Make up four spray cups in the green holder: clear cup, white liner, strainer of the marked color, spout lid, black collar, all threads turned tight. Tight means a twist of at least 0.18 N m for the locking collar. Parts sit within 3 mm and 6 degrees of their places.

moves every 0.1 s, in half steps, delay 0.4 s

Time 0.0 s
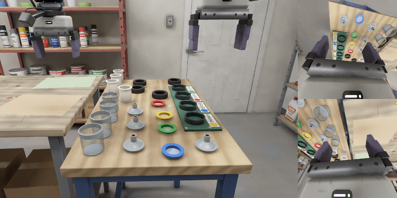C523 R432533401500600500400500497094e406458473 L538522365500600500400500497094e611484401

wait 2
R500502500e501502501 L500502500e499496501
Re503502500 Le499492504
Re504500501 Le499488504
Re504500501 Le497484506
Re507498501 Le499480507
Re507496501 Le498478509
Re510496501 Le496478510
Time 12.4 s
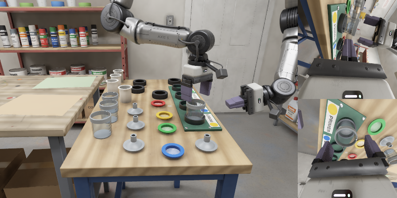C523 R540567410500600500421499439085e471507450 L570577412403525497475403499000e646507461

R395510475
R398512475500498500500
R398512475
R398510475500498500500
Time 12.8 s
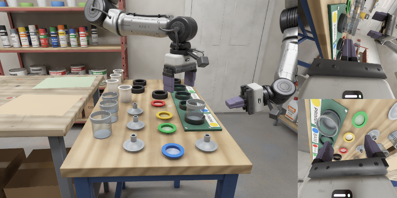C523 R523560405500600500422500438085e457501450 L570577412403525497475403499000e646507461

R397510476
R398512475500498500500
R398512475
R398512475
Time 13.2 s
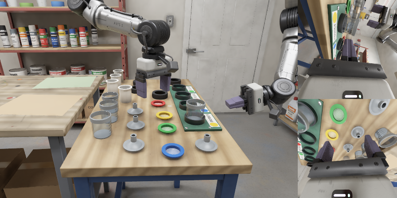C523 R501562400500600500422500437085e443492450 L570577412403525497475403499000e646507461

R403514476500498500500
R416516480
R434518483 L500500500
R457520491
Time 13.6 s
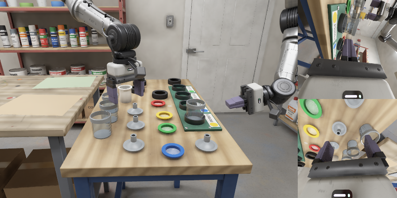C523 R480564395500600500423500436085e432483450 L570577412403525497475403499000e646507461

R476518494
R491510498
hold
R500500500
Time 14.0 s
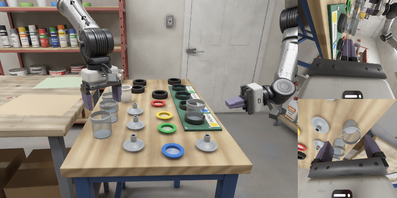C523 R464568391501600500424501435085e427478449 L570577412403525497475403499000e646507461

hold
R500504500
R500522500
R501540501499498501500
R501550501
R501548501500500500475
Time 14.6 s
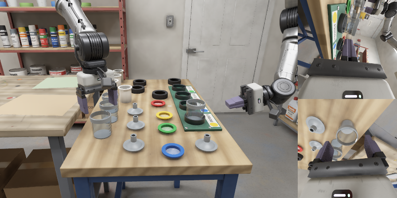C523 R462570390500600500424501435085e428478449 L570577412403525497475403499000e646507461

R499538499
R500524500
R500510500
hold
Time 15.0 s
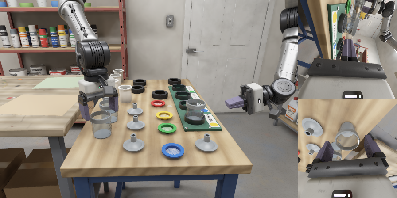C523 R462577391500600500424500435085e431482448 L570577412403525497475403499000e646507461

hold
R500500500
hold
hold
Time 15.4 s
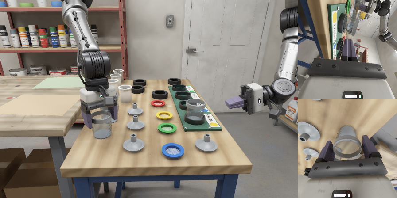C523 R462582390500600500424500435071e434485448 L570577412403525497475403499000e646507461

R501482501
R507464504
R520444513
R541438524
R561444537
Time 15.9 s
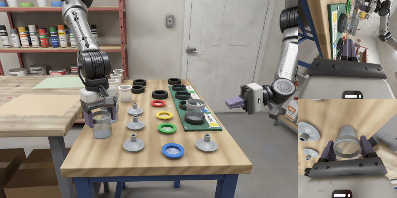C523 R462582390500600500424500435066e434485448 L570577412403525497475403499000e646507461

R577458549
R589474554500500500500
R593486555
R593496555
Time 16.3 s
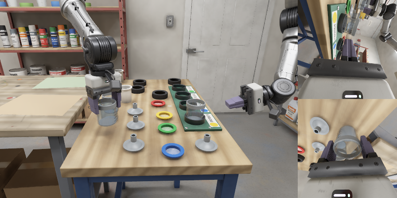C523 R468571394500600500424500435066e430480450 L570577412403525497475403499000e646507461

R592500557
R593502558
R592502557e546538518
R593502555
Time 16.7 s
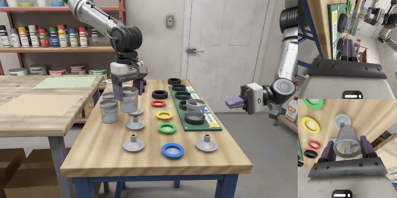C523 R486566405500600500424500435066e431483455 L570577412403525497475403499000e646507461

R593500555
R592502557
R592502557
R590504555
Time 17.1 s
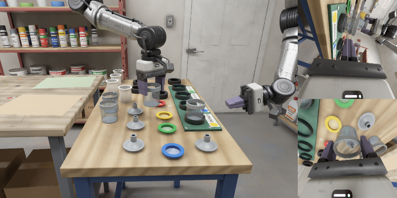C523 R505566417500600500424499435066e440491460 L570577412403525497475403499000e646507461

R589506554
R577508549
R561510537
R541512524
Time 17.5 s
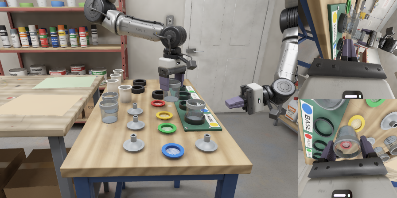C523 R524566429500600500424500435066e452499465 L570577412403525497475403499000e646507461

R525514514
R512510508
hold
hold
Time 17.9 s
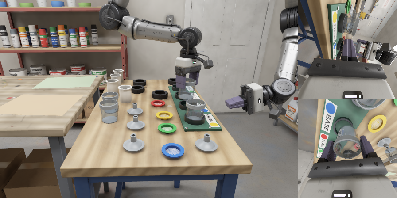C523 R539568438500600500424499435066e465504470 L570577412403525497475403499000e646507461

hold
hold
hold
hold
R497510497
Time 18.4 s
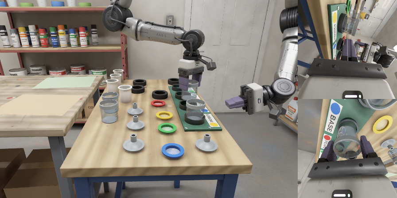C523 R541570439500600500424500435066e468505471 L570577412403525497475403499000e646507461

R497522497
R497532497
R501536499
R500534500
R500526500500500500520
R499516499
R499508499
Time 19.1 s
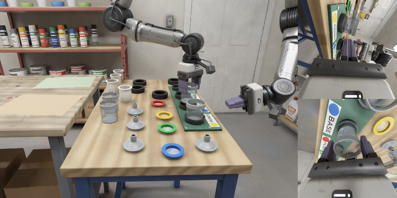C523 R541574439500600500424500435066e469506471 L570577412403525497475403499000e646507461

R500504500
hold
hold
hold
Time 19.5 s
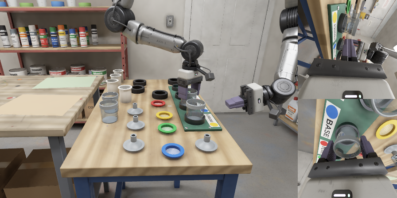C523 R541580439500600500424500435066e470506470 L570577412403525497475403499000e646507461

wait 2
R500482500
R499460499e484496496
R489436498
R474422493
